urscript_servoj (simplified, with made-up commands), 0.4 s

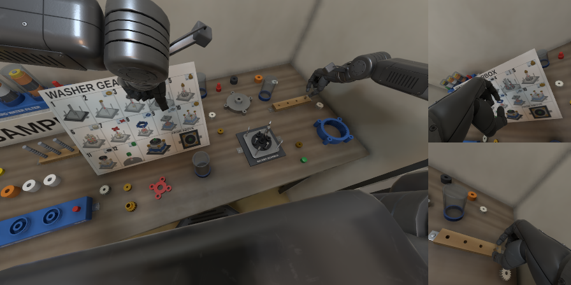R joints 100 76 -120 80 94 -32 12, 504 -530 75, 1 10 -99, 99 -13 0, 6, tips 15 31 124, 16 62 126, 7 43 74, -10 40 66, -21 39 59. L joints 118 22 -98 124 81 -99 123, 379 58 263, 0 -1 -100, -91 -42 0, 6, tips 17 -32 106, 18 -62 108, 6 -44 75, -10 -40 66, -22 -39 59. Torso joints 312. Base. Head -12 59. Camera 71 -17 566, 48 -11 -87, -21 -98 0
right: servoj([1.7439, 1.3340, -2.0938, 1.3930, 1.6448, -0.5520, 0.2164])
right: rq_move(238)
right: set_thumb([0.015, 0.031, 0.124])
right: set_index([0.016, 0.062, 0.126])
right: set_middle([0.007, 0.043, 0.074])
right: set_ring([-0.010, 0.040, 0.066])
right: set_little([-0.021, 0.039, 0.059])
left: servoj([2.0624, 0.3908, -1.7084, 2.1599, 1.4133, -1.7288, 2.1495])
left: rq_move(240)
left: set_thumb([0.017, -0.032, 0.106])
left: set_index([0.018, -0.062, 0.108])
left: set_middle([0.006, -0.044, 0.075])
left: set_ring([-0.010, -0.040, 0.066])
left: set_little([-0.022, -0.039, 0.059])
set_torso([0.312])
set_base([0.000, 0.000, 0.0000])
set_head([-0.2080, 1.0274])

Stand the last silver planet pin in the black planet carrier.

right: servoj([1.7347, 1.2956, -2.1146, 1.3560, 1.5014, -0.5436, 0.4797])
right: rq_move(237)
right: set_index([0.015, 0.063, 0.125])
right: set_little([-0.021, 0.039, 0.058])
left: set_thumb([0.017, -0.032, 0.107])
left: set_middle([0.006, -0.043, 0.074])
left: set_little([-0.021, -0.039, 0.059])
set_base([0.000, 0.000, 0.0001])
